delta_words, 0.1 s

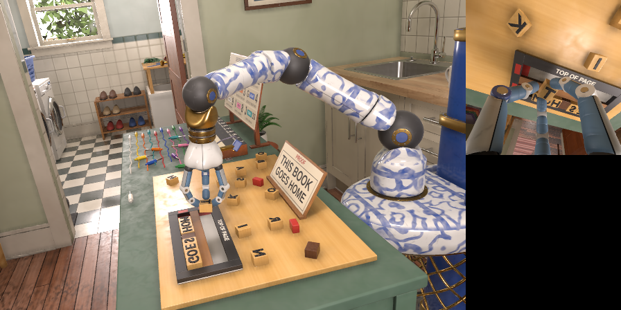R -108 400 799, -9 100 3, 4 3 -100, 25, tips 0 -17 145, 21 9 146, -21 9 146. Base. Camera 480, -4 35 94, 99 11 0

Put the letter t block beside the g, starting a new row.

R right 13 near 64 tipnear 1 ccw 4 tipleft 1 close 15t500500500i492499497m508499498 B500500500
